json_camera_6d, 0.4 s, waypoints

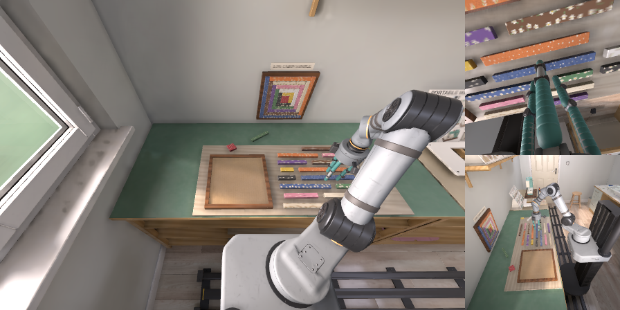R 470 97 783, -1 64 77, 86 -39 33, 48. Base. Head 0 50. Camera 1519, 0 -64 -77
{"arm": {"position": [0.470, 0.097, 0.783], "rotation": [-0.511, -0.663, 0.547, 0.859, -0.387, 0.334], "gripper": 0.048}, "base": [0.000, 0.000, 0.000], "head": [0.001, 0.881]}

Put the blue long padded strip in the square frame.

{"arm": {"position": [0.475, 0.106, 0.798], "rotation": [-0.504, -0.668, 0.547, 0.864, -0.383, 0.328], "gripper": 0.048}, "base": [0.000, 0.001, 0.000], "head": [0.000, 0.881]}
